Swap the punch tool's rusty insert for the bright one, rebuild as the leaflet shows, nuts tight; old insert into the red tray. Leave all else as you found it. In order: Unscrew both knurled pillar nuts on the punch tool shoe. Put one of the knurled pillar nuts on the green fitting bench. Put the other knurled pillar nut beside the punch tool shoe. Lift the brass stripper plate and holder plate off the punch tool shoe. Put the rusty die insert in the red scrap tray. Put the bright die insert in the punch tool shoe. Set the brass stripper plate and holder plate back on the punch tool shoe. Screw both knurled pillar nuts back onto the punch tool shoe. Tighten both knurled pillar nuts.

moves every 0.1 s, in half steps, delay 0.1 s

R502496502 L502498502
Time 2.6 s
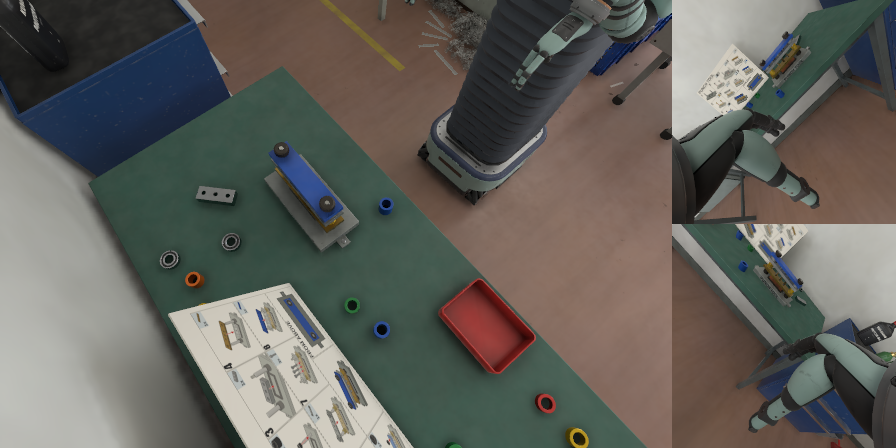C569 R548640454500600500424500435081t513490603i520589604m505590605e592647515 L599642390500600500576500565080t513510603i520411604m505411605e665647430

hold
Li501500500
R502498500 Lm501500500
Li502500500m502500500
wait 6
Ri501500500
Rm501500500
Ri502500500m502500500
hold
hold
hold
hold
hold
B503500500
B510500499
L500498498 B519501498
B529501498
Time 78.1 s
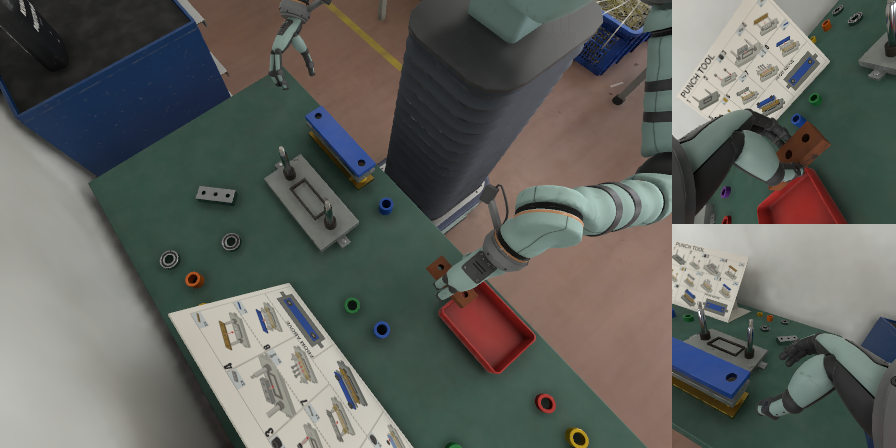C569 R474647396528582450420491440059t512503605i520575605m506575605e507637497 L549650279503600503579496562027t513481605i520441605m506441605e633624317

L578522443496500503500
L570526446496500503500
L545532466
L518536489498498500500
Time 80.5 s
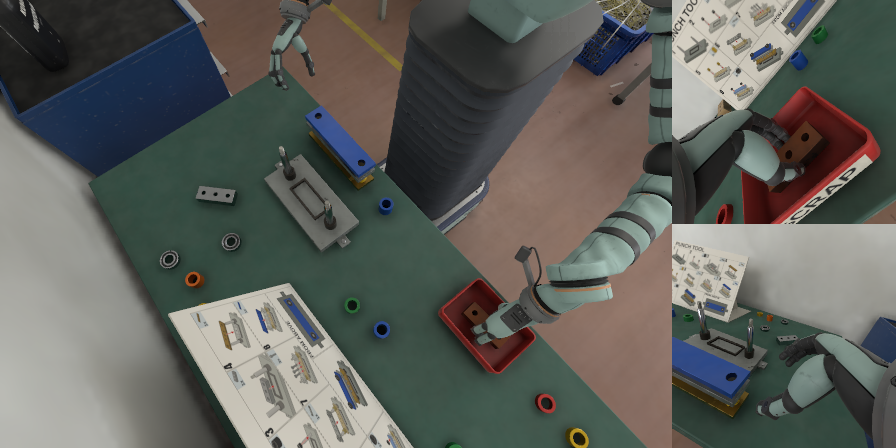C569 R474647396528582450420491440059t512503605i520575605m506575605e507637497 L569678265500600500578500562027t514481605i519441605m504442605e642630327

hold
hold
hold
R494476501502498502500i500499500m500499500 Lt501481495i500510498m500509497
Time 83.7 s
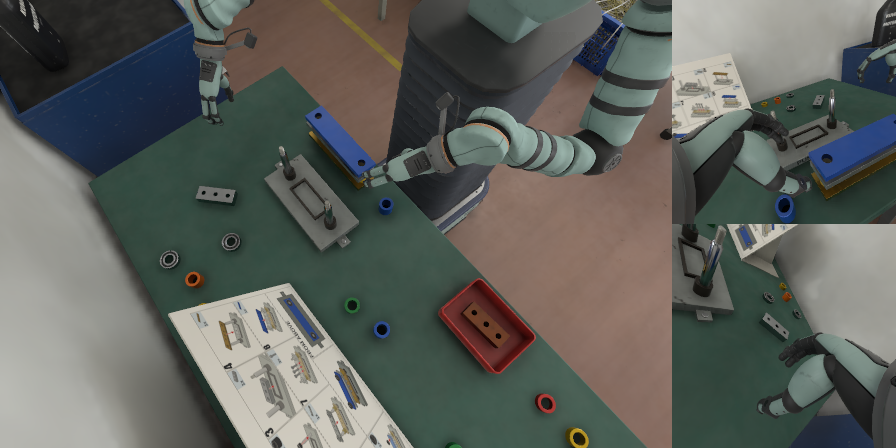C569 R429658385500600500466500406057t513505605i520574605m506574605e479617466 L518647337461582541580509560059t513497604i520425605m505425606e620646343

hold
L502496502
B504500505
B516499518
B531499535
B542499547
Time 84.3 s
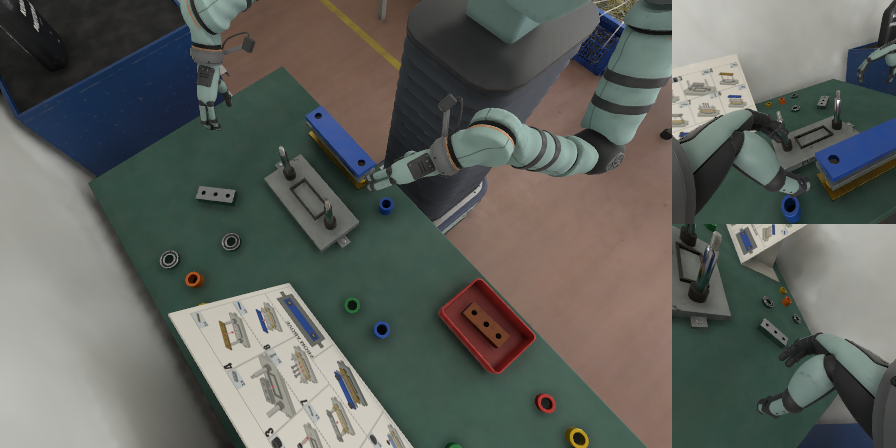C569 R428657378499600499470499405057t513505605i520574605m506574605e476617461 L519646333458582539577509563059t513497604i520425605m505425606e620646342

L488506488 B545499551
B541499546
R505494503 B530500534
L516490512498500502500 B513500516
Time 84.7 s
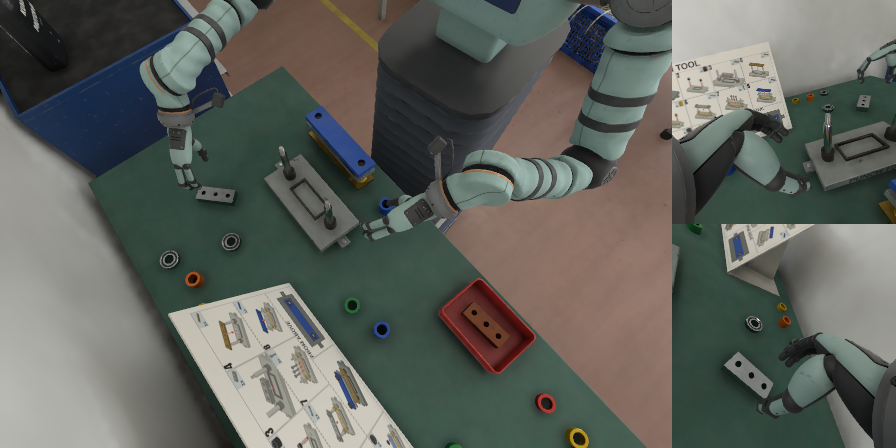C569 R419660339501600501485501401057t513505605i520574605m506574605e454617429 L516648308454582533567508574059t513497604i520425605m505425606e617646336

hold
hold
hold
L490502491
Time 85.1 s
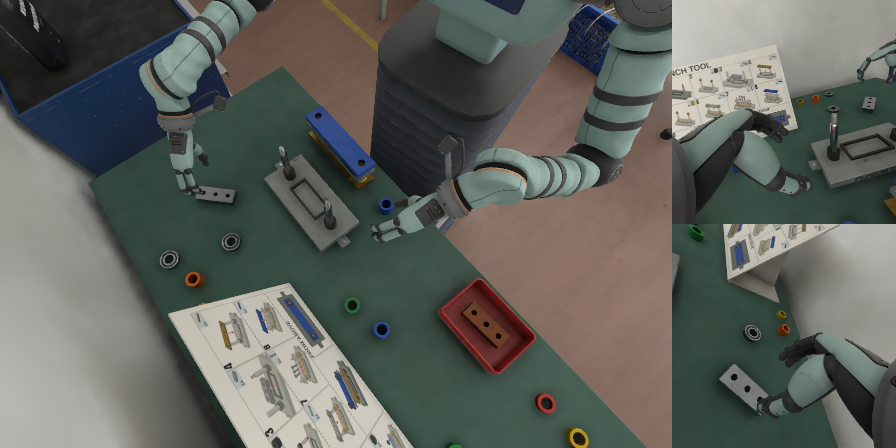C569 R422657341499600499485499401057t513505605i520574605m506574605e454618429 L520646311453582532566510574059t513497604i520425605m505425606e618646336

hold
hold
hold
L507494507
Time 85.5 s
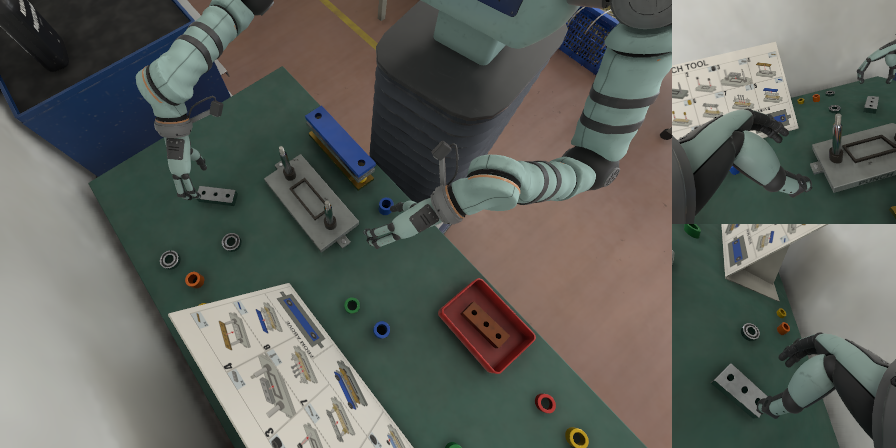C569 R421659339500600500485500401057t513505605i520574605m506574605e454617428 L517647309453582532566509574059t513497604i520425605m505425606e617646336

hold
R502498502
R502514500
R506532501
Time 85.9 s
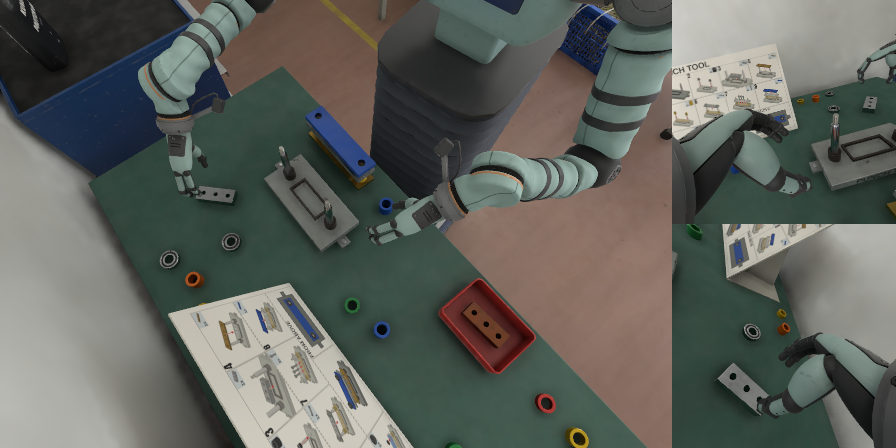C569 R421660340500600500485500401057t513505605i520574605m506574605e455618428 L518647309453582532566509574059t513497604i520425605m505425606e617646336

R509544505
R509550507
R507544505
R502534502 L502496502
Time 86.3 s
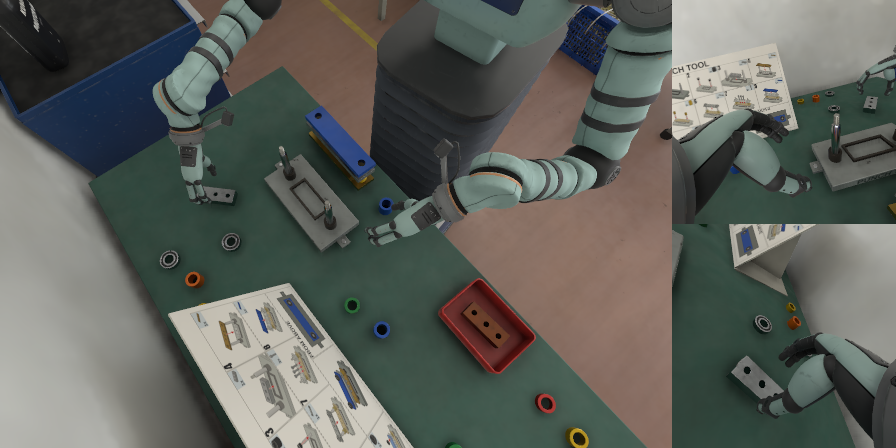C569 R423671340500600500485500401057t513505605i520574605m506574605e458622428 L518647309453582532566509574059t513497604i520425605m505425606e617646336

R502518500
R502504500
hold
hold
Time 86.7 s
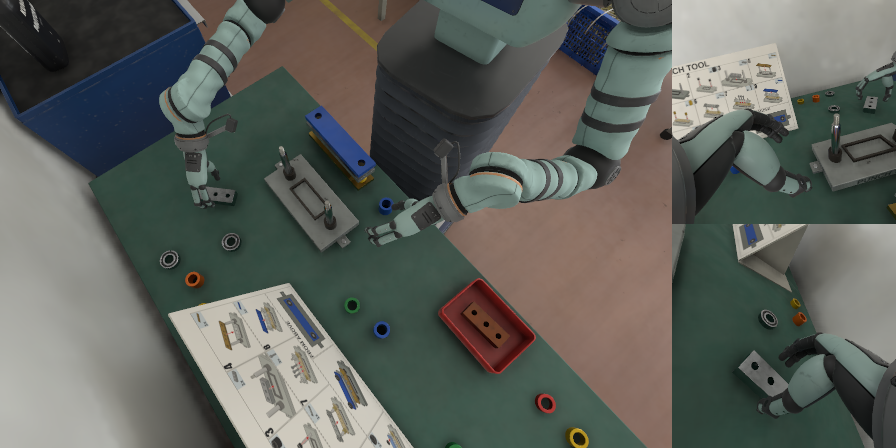C569 R423673340500600500485500401057t513505605i520574605m506574605e458623427 L518647309453582532566509574059t513497604i520425605m505425606e617646336

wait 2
R500510500t500503500i500495500m500495500
R500520500
R502518500t500503500i500495500m500495500
R502512500t500503500i500495500m500495500
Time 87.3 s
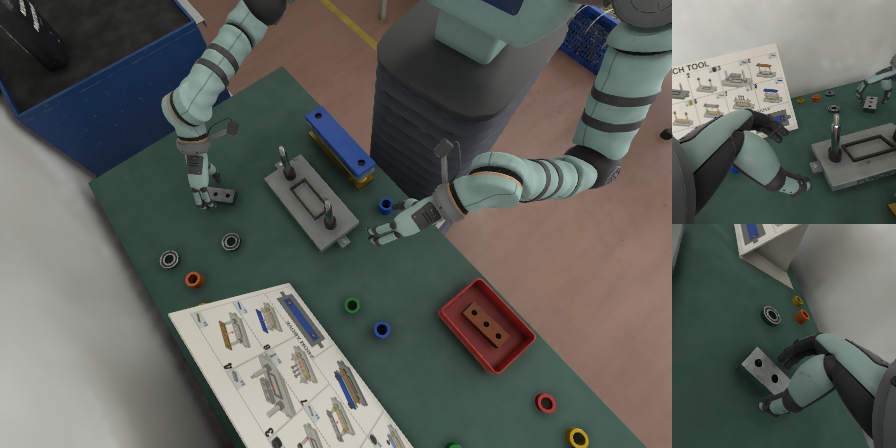C569 R422677340500600500485500401049t513508605i520569605m506570605e459623426 L518647309453582532566509574059t513497604i520425605m505425606e617646336

Rt500503500i500495500m500495500
R502498502t500503500i500495500m500495500
Rt500504500i500495500m500495500
Ri500495500m500495500
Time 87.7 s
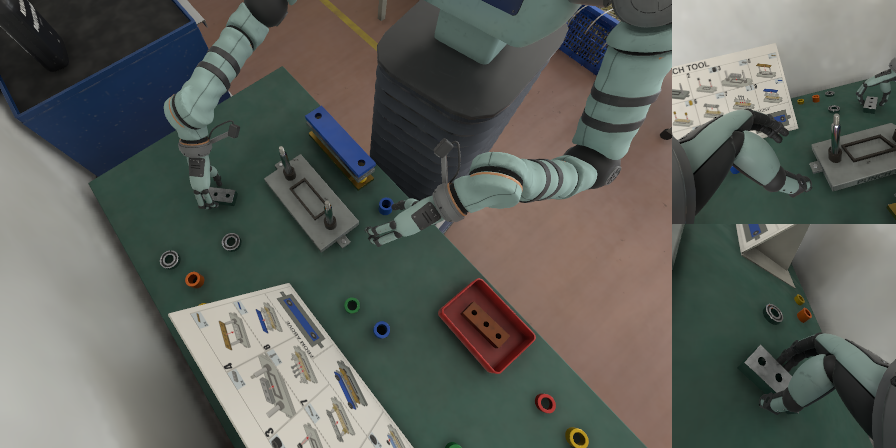C569 R422678340500600500485500401040t513511605i520563605m506563605e460624426 L518647309453582532566509574059t513497604i520425605m505425606e617646336

Rt500504500i500495500m500495500
Rt500505500i499500500m500499500
Rt500505500i500501500m500501500
Rt500506500
Rt500507499i500496500m500496499
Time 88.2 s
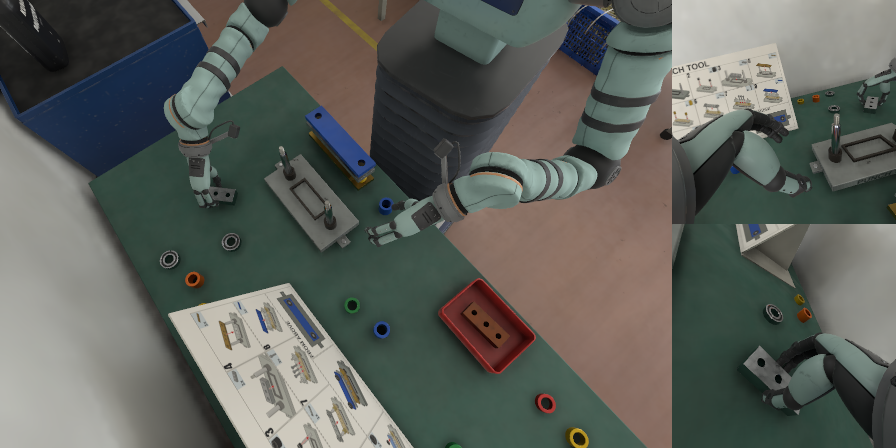C569 R422678340500600500485500401032t513517605i520562605m506562605e460624426 L518647309453582532566509574059t513497604i520425605m505425606e617646336

Rt501519495i499489498m499489497
Rt503530488i498483495m499483494
Rt503533486i498482494m499483493
Rt504534486i498481494m499482493
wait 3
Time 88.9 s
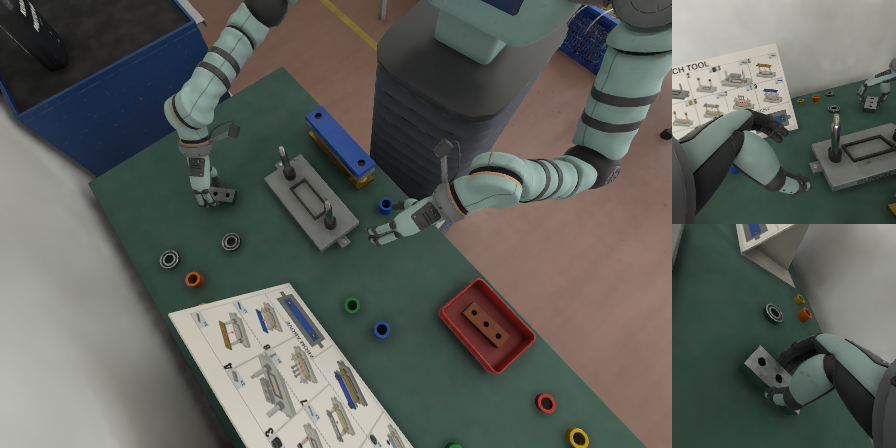C569 R422678340500600500485500401028t513519604i520559605m504559605e460624426 L518647309453582532566509574059t513497604i520425605m505425606e617646336

R502494502
R502490502
R502484502
R502476500
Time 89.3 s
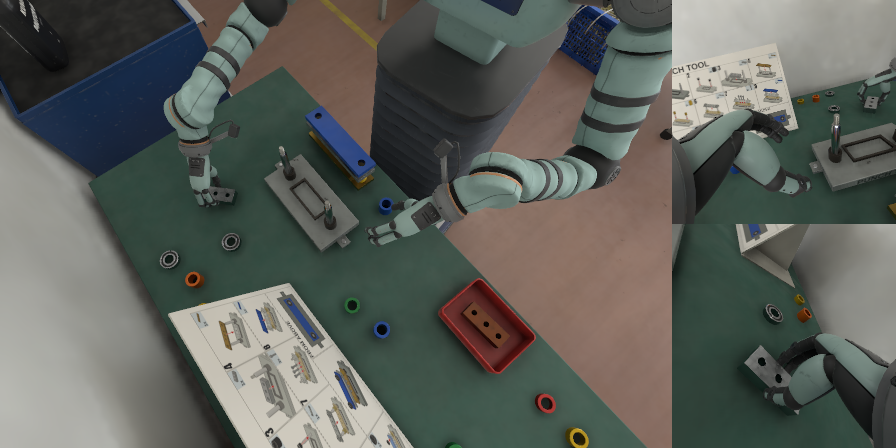C569 R422677340500600500485500401028t513519605i520559605m504559605e459624426 L518647309453582532566509574059t513497604i520425605m505425606e617646336

R508462497
R518444489500504500500
R542442473500512500500
R564448459500518500500
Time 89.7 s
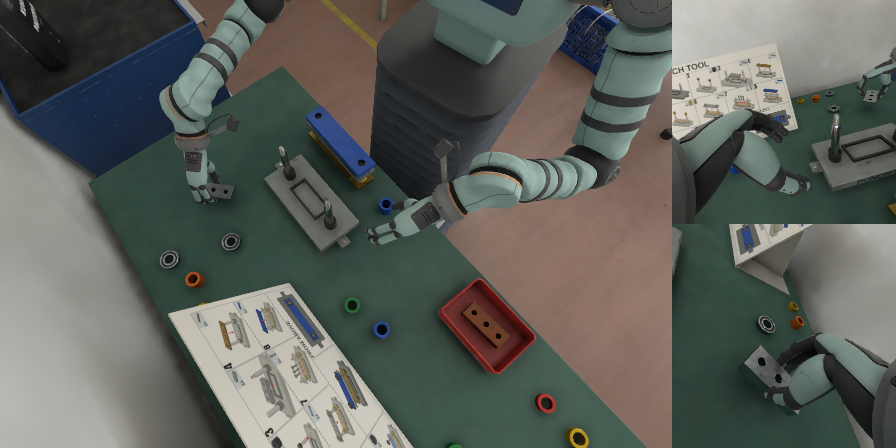C569 R427668337500600500481500402028t513519605i520559605m504559605e458622427 L518647309453582532566509574059t513497604i520425605m505425606e617646336

R573452452500520500500
R575450449500522500500
R577450449500522500500
R577452449500522500500
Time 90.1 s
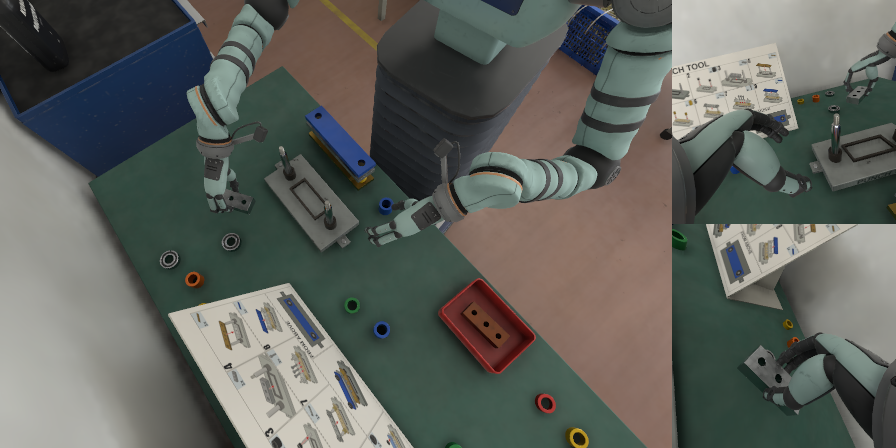C569 R443658326500600500465500406028t513518605i520559605m504559605e462623420 L518647309453582532566509574059t513497604i520425605m505425606e617646336

R577452449498522500500
R575452451498522500500
R575452451500520498500t502534485
R575452451500520498500
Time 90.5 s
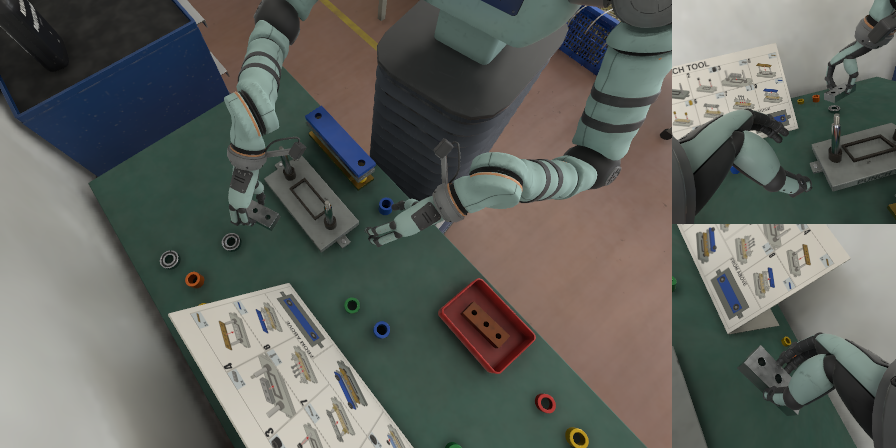C569 R460649314500600500450500413028t513519604i520559605m504559605e469623406 L518647309453582532566509574059t513497604i520425605m505425606e617646336

R573452452500522500500e539478431
R571454454500520500500e524460435
R559460462500516500500e512454447
R542470473500512500500e508460460
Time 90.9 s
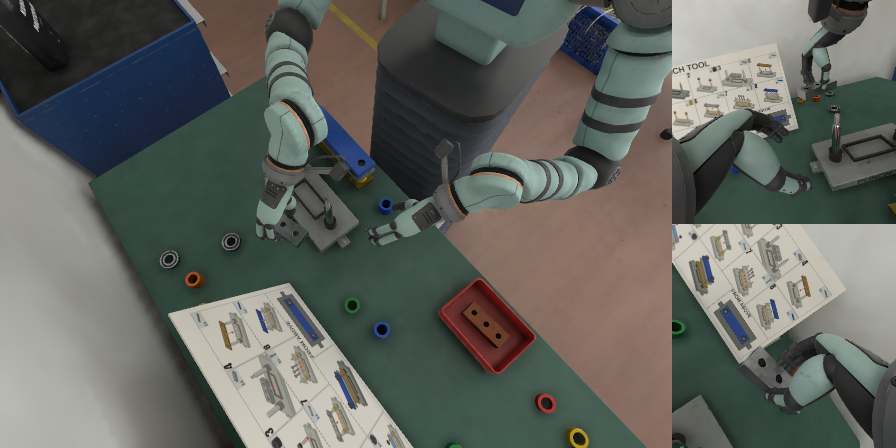C569 R474640303500600500437500422028t512519604i520559605m504559605e475616393 L518647309453582532566509574059t513497604i520425605m505425606e617646336

R530478485500508500500e506472473
R517482493498506500500e503480483
R508488497e501488492
hold
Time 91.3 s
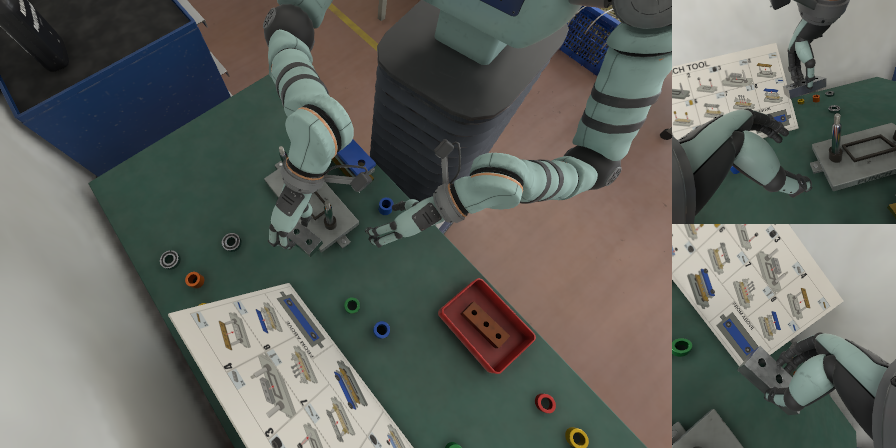C569 R479638300500600500434500425028t511519604i520559605m504559605e476611389 L518647309453582532566509574059t513497604i520425605m505425606e617646336

Rt505534486
R501494504
B499500499
B491501489
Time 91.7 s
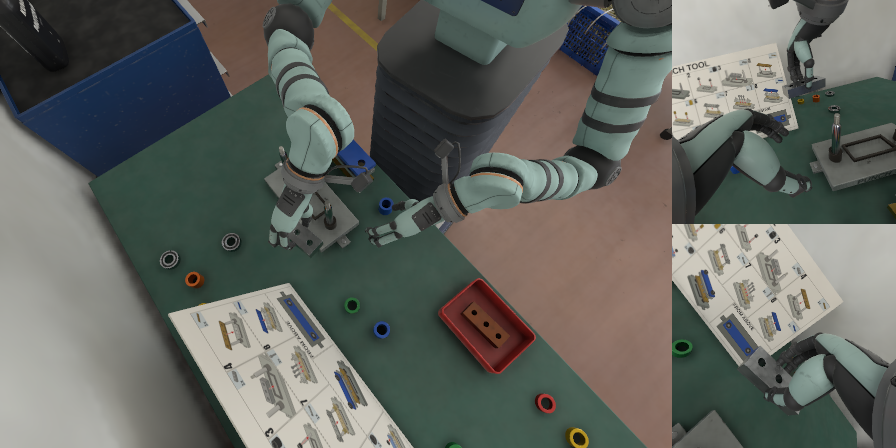C569 R479638300500600500434500425028t512518604i520559605m504559605e476612389 L518647309453582532566509574059t513497604i520425605m505425606e617646336

B476503473
B462505458
B455506451
B456505452
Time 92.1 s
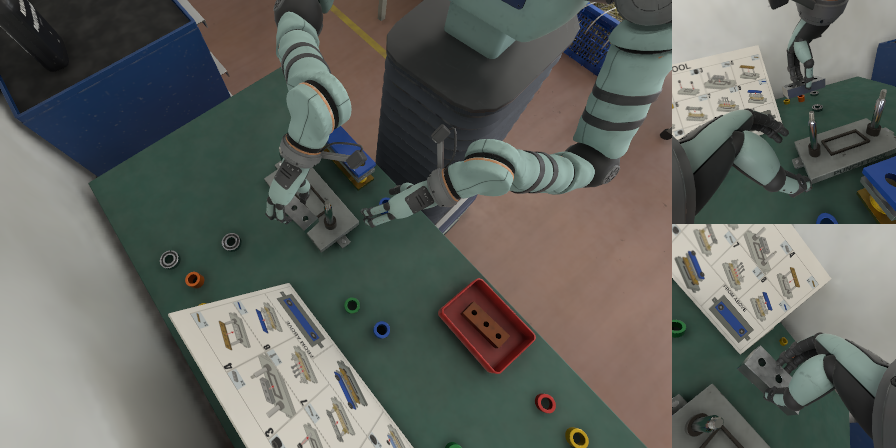C569 R478638321500600500426500433028t512518604i520559605m504559605e485612409 L518647325457582537575509566059t513497604i520425605m505425606e620646341

B466504462
B481502479
hold
hold
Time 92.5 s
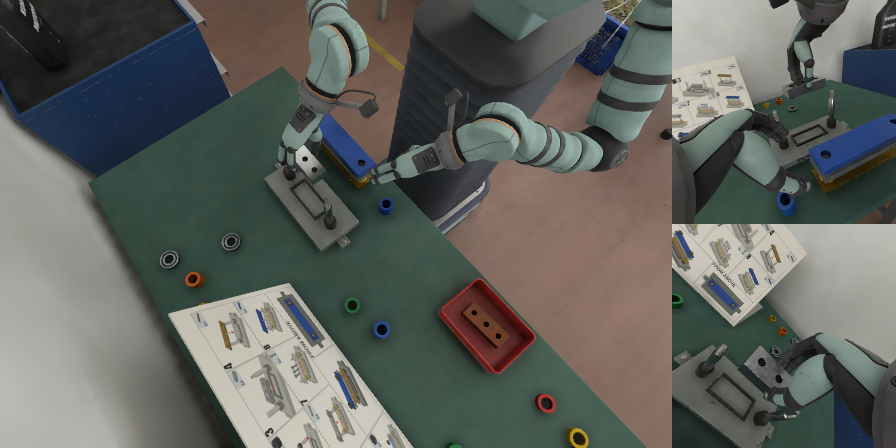C569 R480637335499600499421499439028t512518604i520559605m504559605e493611422 L521646336460582540579509560059t513497604i520425605m505425606e621646343

hold
R503490508500500500500
R512484512
hold
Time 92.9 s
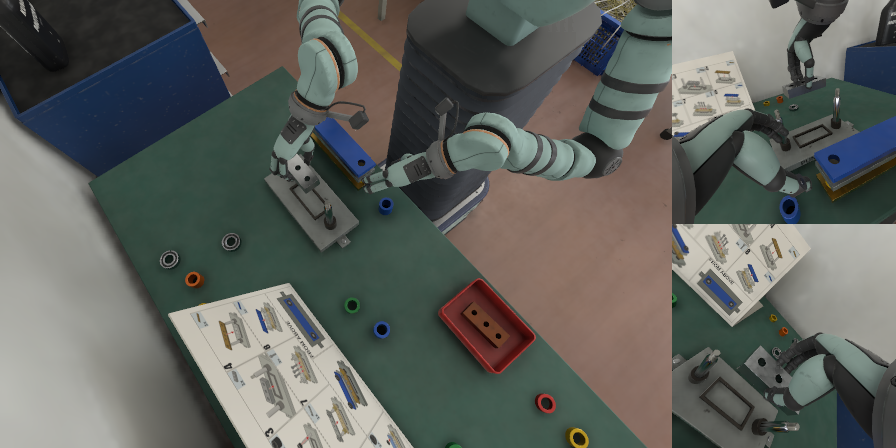C569 R479638334500600500421500439028t512518604i520559605m504559605e493612421 L519647335460582540579509561059t513497604i520425605m505425606e621646343

R503494504
hold
hold
R498498502
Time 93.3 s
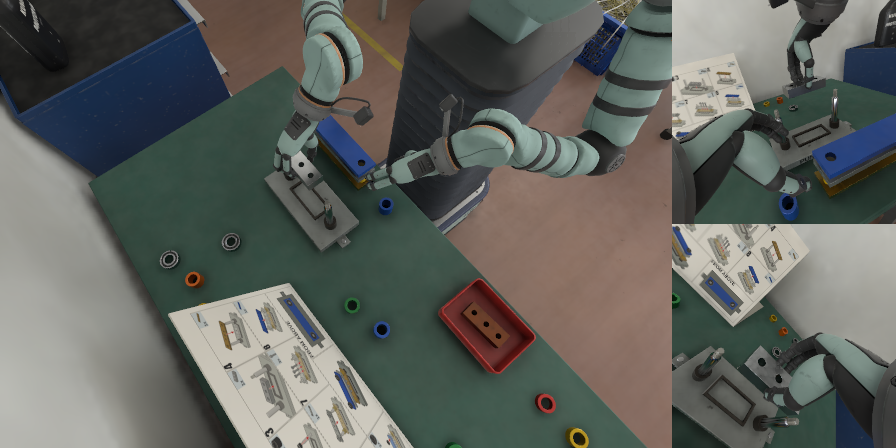C569 R479638334500600500421500439028t512518604i520559605m504559605e493611421 L519647335460582541579509561059t513497604i520425605m505425606e621646343

R503514506
R505534505
R503558504
R498576502
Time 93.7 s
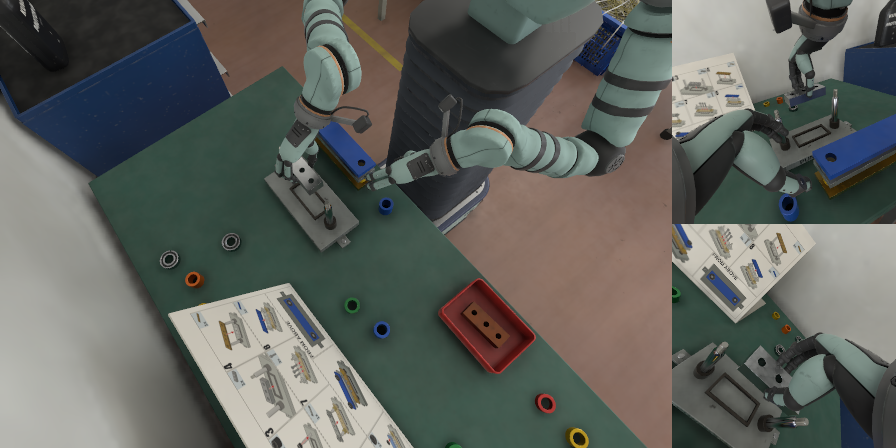C569 R479647334500600500421500439028t512518604i520559605m504559605e494614422 L519647335460582540579509561059t513497604i520425605m505425606e621646343

R498584502
R501580504
R501562504
R501542504
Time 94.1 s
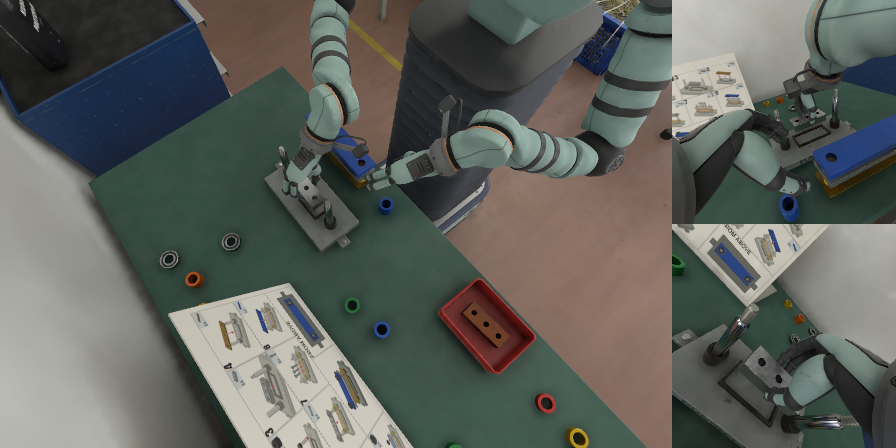C569 R479665334500600500421500439028t512518604i520559605m504559605e497619424 L519647335460582540579509561059t513497604i520425605m505425606e621646343

R503518504
R503500504
hold
hold
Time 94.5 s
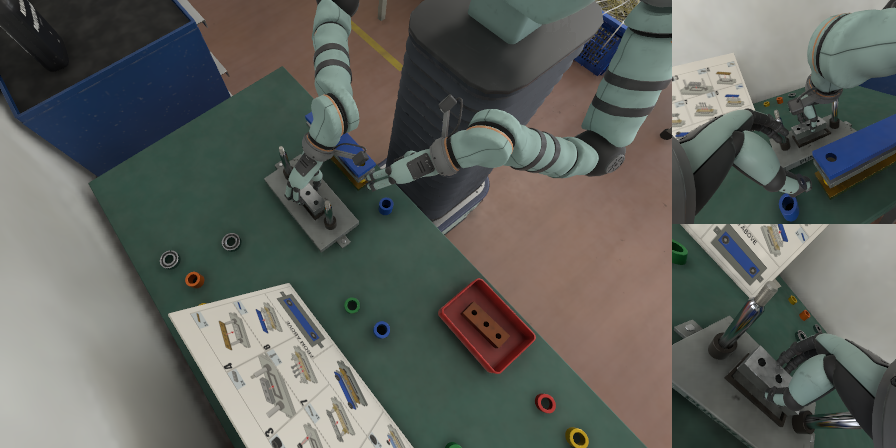C569 R479668334500600500421500439028t512518604i520559605m504559605e498620424 L519647335460582540579509561059t513497604i520425605m505425606e621646343

R500494502
hold
R501496504496500503500
R501500504491502506500t503534487i497481494e492504511
R501502506487502508500
R501500506487500508500
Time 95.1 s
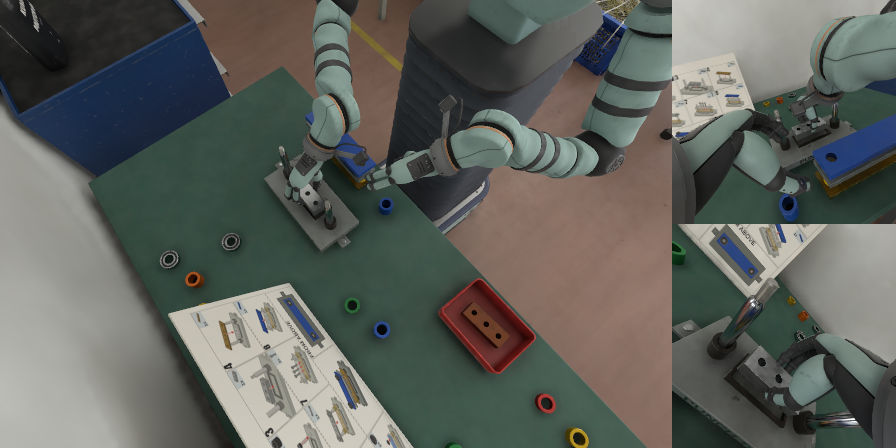C569 R479669334498600497421496439028t512518604i520559605m504559605e497621425 L519647335460582540579509561059t513497604i520425605m505425606e621646343

R503502506489500506500
R503504504
R503504504
R501502504
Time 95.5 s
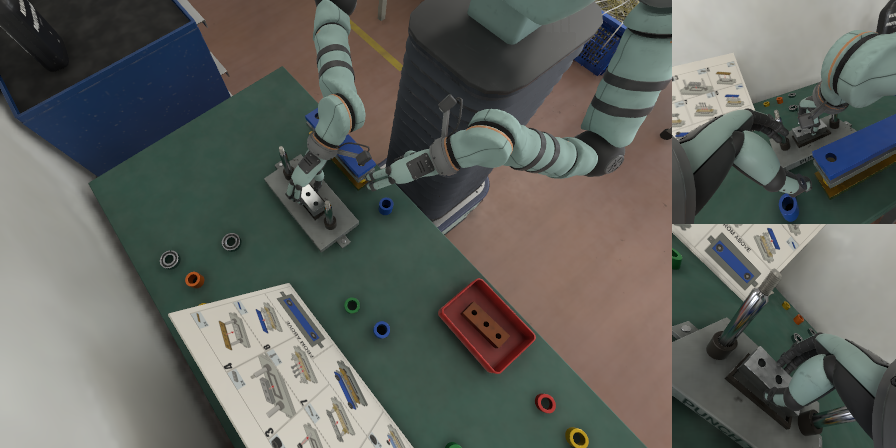C569 R479671334493599489421488440028t512518604i519558605m504558605e497623428 L519647335460582540579509561059t513497604i520425605m505425606e621646343

R501500508
R502498514
R502498514502500498500
R501498506505500495500
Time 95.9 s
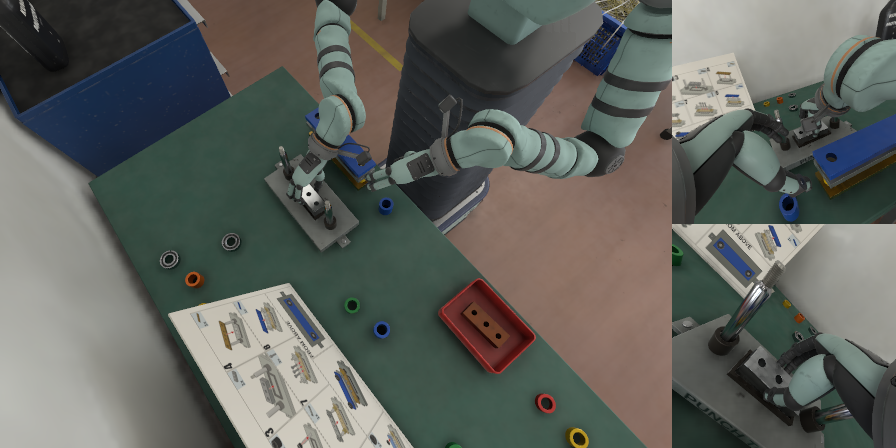C569 R479672336494599490421489440028t512518604i519558605m504558605e497624429 L519647335460582540579509561059t513497604i520425605m505425606e621646343

R499500504509500494500
R498502502511500494500
R498504500511500494500
R500506500511500494500
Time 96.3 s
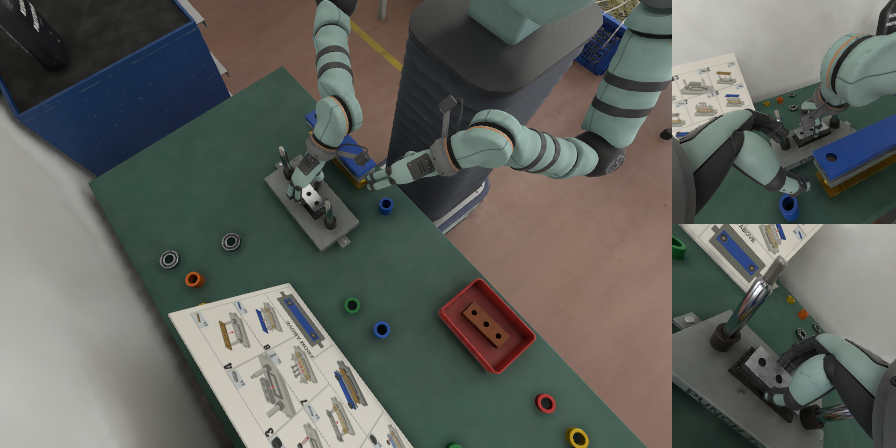C569 R479672335498600496421496439028t512518604i519559605m504559605e497622426 L519647335460582540579509561059t513497604i520425605m505425606e621646343

R500508502
R500510502504500497500
R500510502
R500510502
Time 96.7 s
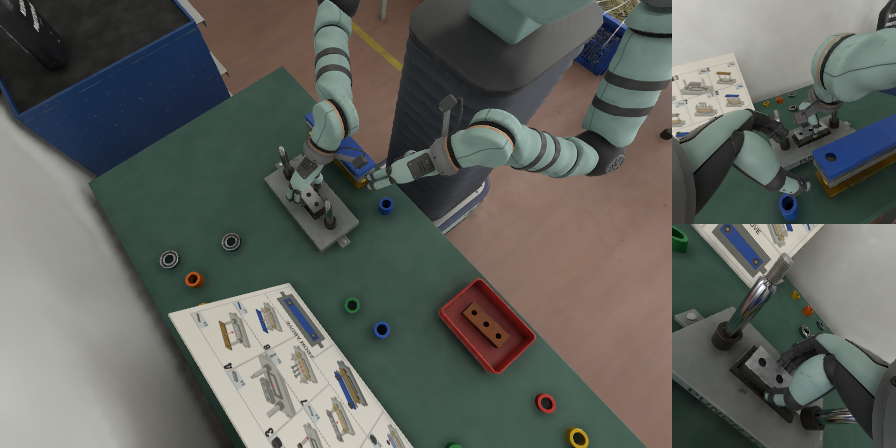C569 R479673335500600500421500439028t512518604i519559605m504559605e498621424 L519647335460582540579509561059t513497604i520425605m505425606e621646343

hold
hold
Rt502526492i499486496m500487495
R501504504t500509498i500495499m501495499
R501500504t500499500i500501500m500501500
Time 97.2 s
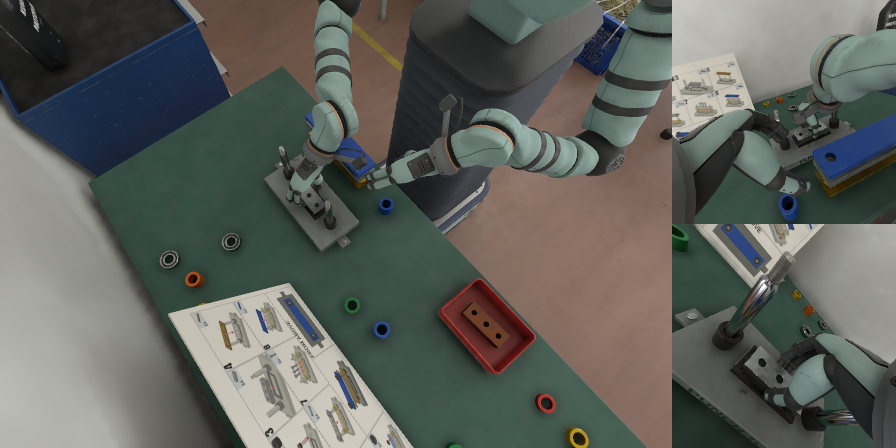C569 R479673335500600501421500439029t512518604i519559605m504559605e498621424 L519647335460582540579509561059t513497604i520425605m505425606e621646343

R501498504t500499500i500501500m500501500
R501490504t500499500i500502500m499502500
R503482504t500499500i500502500m500502500
R510476509t500495500i500505500m500505500
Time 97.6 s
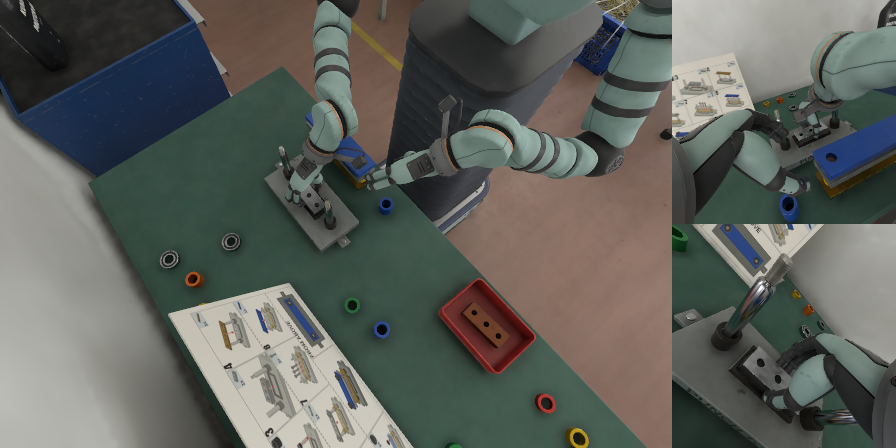C569 R479672335500600501421501439034t512515605i519561605m504561605e498621424 L519647335460582540579509561059t513497604i520425605m505425606e621646343

R519474515498500500500t501491500i500510500m501510500
R528482524t501488500i500513500m501513500
R533494529t501492500i501509500m501509500e500516524
R526504522
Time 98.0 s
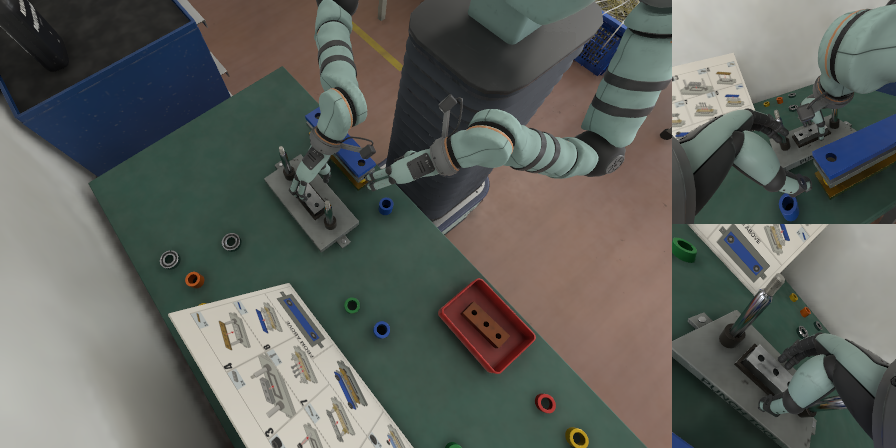C569 R484668339500600500421500439057t513504605i520574606m505574605e497624429 L519647335460582540579509561059t513497604i520425605m505425606e621646343

R516510514
R508514509
R503516504
R500522502
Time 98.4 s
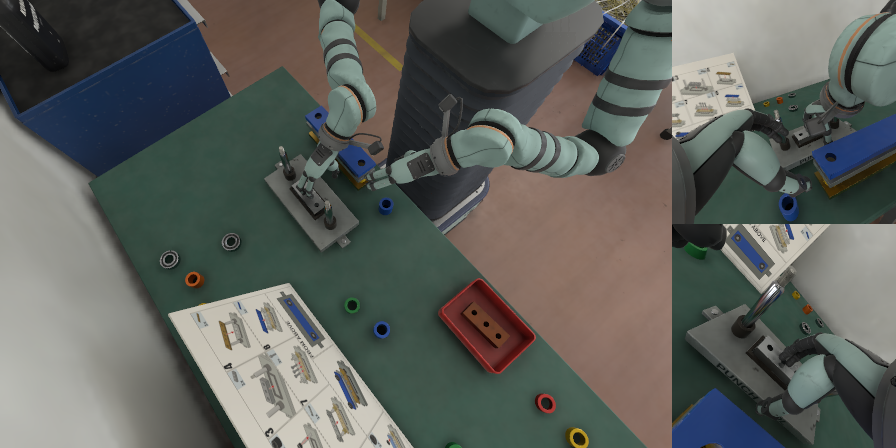C569 R486670341499600499421499439059t513503605i520575606m505576604e498625430 L519647335460582540579509561059t513497604i520425605m505425606e621646343

R500524502
R500524502
Rm501499501
hold
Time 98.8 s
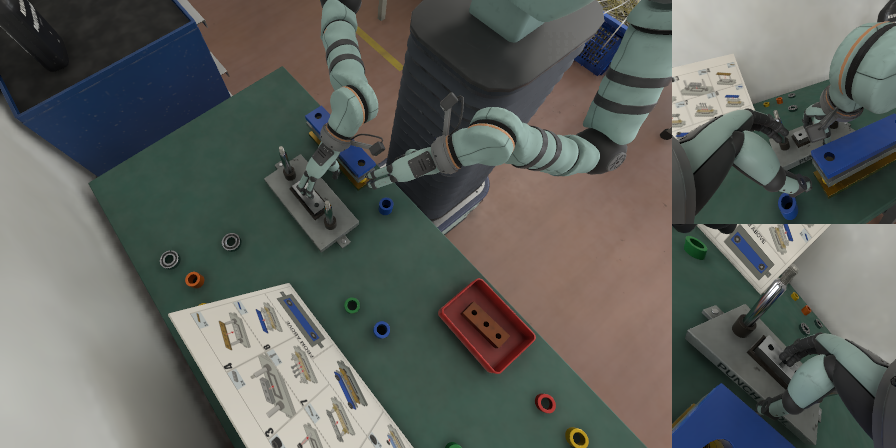C569 R487671341498600497421496439060t513503605i520575605m505576604e498626430 L520647336460582540579509560059t513497604i520425605m505425606e621646343

Rm501498502
R498518502 L496500499
R498496502 L491502506
R498468502 L484506513
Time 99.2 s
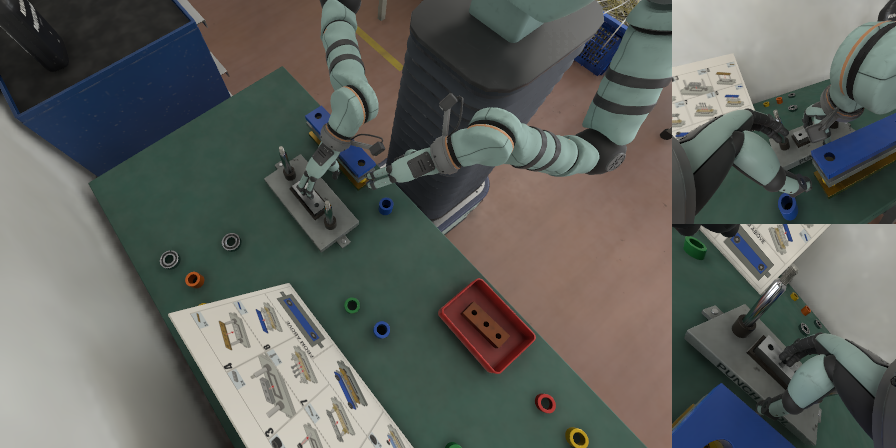C569 R486670341498600498421498439060t513503605i520575605m505576605e498626431 L519647336460582540579509561059t513497604i520425605m505425606e621646343

R497432509501500494500m501498501 L481510521
R498408523495500495500m500500499e474490516 L481514530
R494412550489498492500e467500548 L481520532
R486430575482498487500e467514580 L482530527
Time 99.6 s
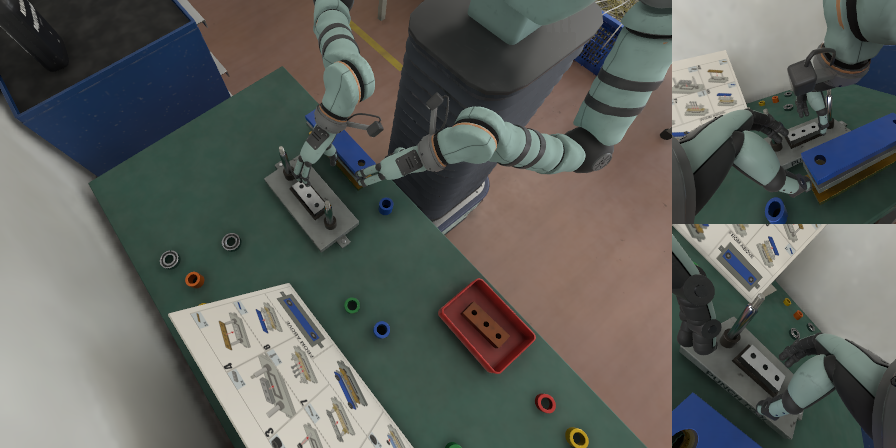C569 R485654346503600494421499439059t513503605i520575606m506574605e493625436 L514652341460582540579509560059t513497604i520425605m505425606e617648347

R479458593475498484500 L487534518
R476484603472498480500 L492536511500502500500
R477494607470498481500 L497534505
R479498607470498481500 L500532502
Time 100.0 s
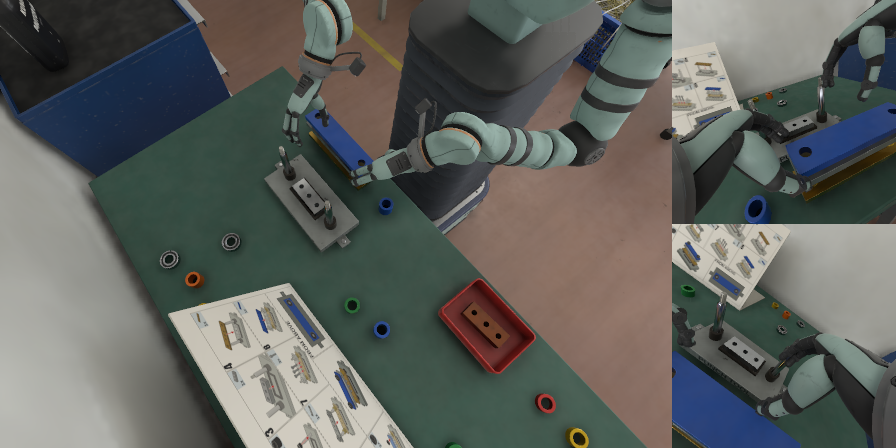C569 R481649367516595474422496438059t513503605i520575606m506575605e489630464 L512660343460582541580509560059t513497604i520425605m505425606e618649350

R481506606470498481500 L503532504
R482518600473498482500 L503532504
R485546580477498485500 L500532502
R489574555484500490500 L500532502
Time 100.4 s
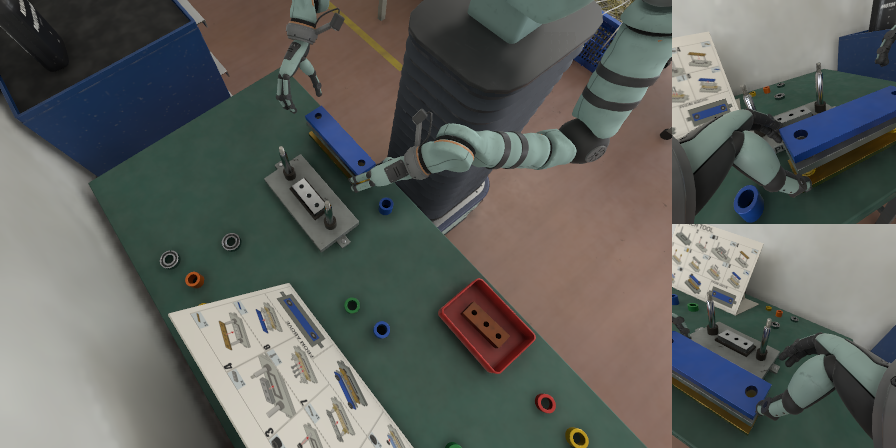C569 R477654387529585456422494437059t513503605i520575606m506575605e496630493 L512668344460582541580509560059t513497604i520425605m505425606e619649352

R498592525493500495500 L500532502
R510594496498500498500 L500530500
R520576476 L498528502
R529554465 L497524507
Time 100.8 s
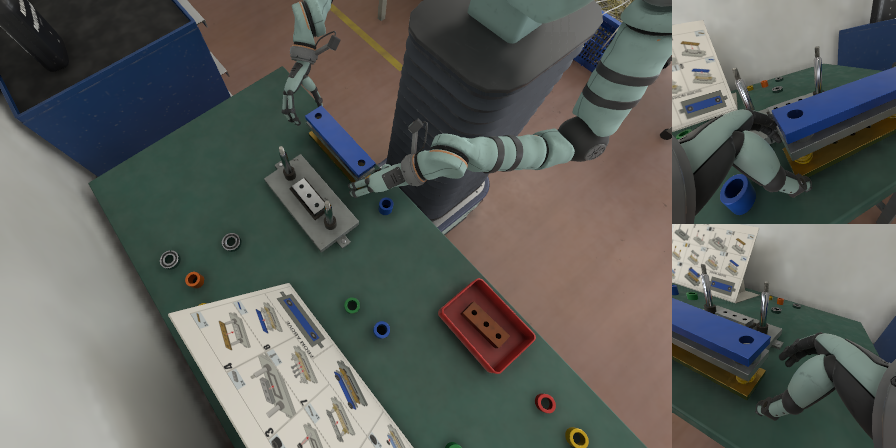C569 R478673388531583453422494438059t513503605i520575606m506575605e504636494 L511675345460582541580509560059t513497604i520425605m505425606e619650353

R531532465 L495518509
R526514471 L497512509
R515504483 L499504506
hold
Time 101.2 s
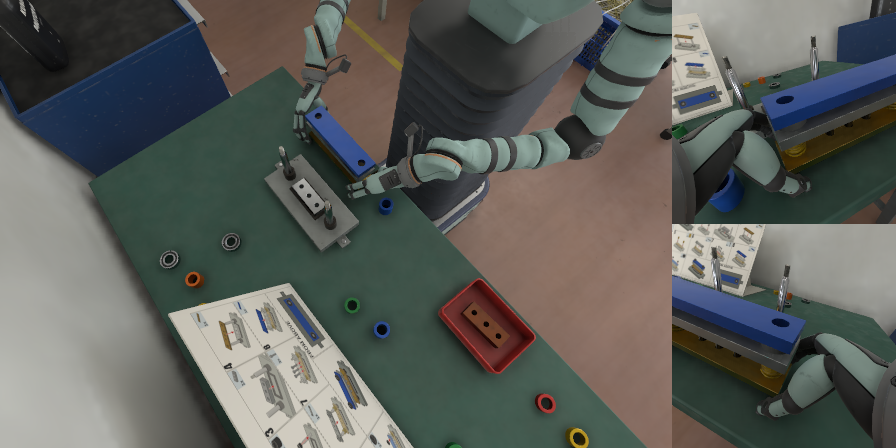C569 R483678381531583453422494438059t513503605i520575606m506575605e508641488 L510678346460582541580509560059t513497604i520425605m505425606e619650355

hold
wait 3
L504498499
hold
hold
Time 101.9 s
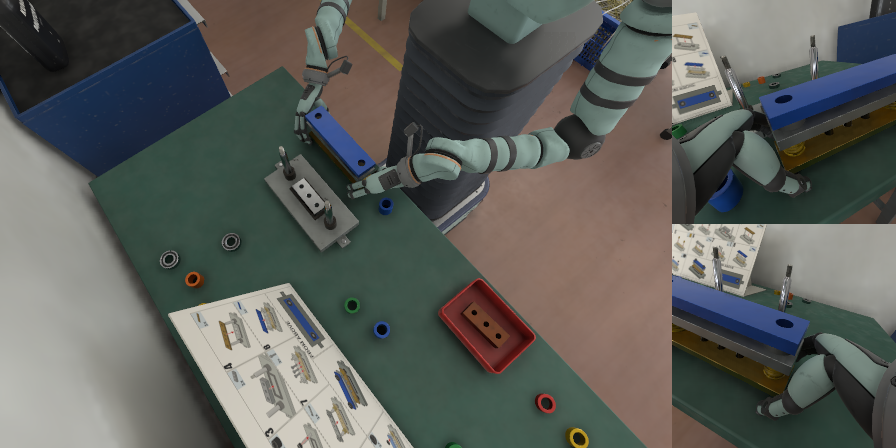C569 R483678381531583453422494438059t513503605i520575606m506575605e508641488 L510678346460582541580509560059t513497604i520425605m505425606e619650355

hold
Rt500505500i500496500m500495500 Lt500493501i500507501m500505500
L502496502
Ri500496500m500495500 Lt500494500i500506500m500505499
R502498502t500504500i500501500m500495500 L502498502i500504500m500505500
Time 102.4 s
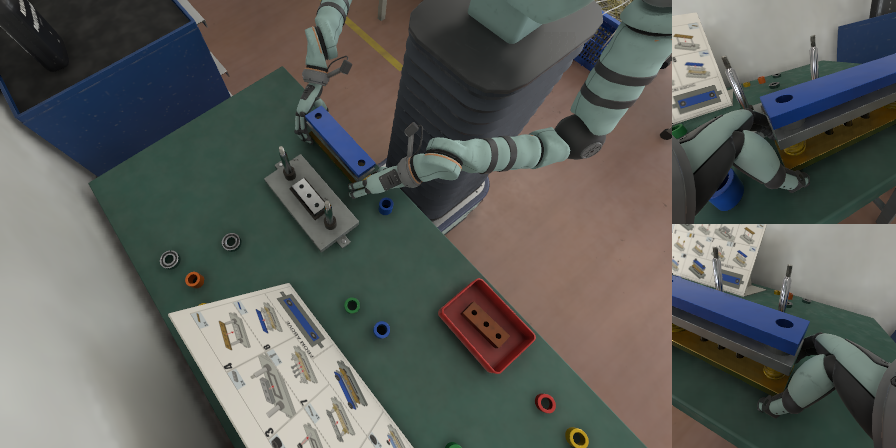C569 R483678381531583453422494438051t513507605i520571606m506570605e508641488 L510678346460582541580509560048t513491605i520431606m505429605e619650355

Rt500504500i500501500m500495500 Lt500497500i500499500m500505500
Rt500504500m500495500 Lt500496500m500505500
Rt500504500m500495500 Lt500496500m500505500
Rt500504500m499500500 Lt500501500m501500500
